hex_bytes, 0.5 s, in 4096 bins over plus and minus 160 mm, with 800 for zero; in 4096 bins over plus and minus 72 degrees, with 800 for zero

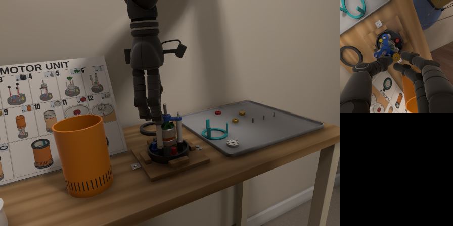R -50 172 501, 1 100 0, -12 0 -99, 9, tips 0 -20 176, 15 20 178, -15 3 172. Base. Camera 307, -2 32 95, 100 7 0

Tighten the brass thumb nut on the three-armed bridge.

8208448088047FC27EF128008008008007ED802800827809800800800
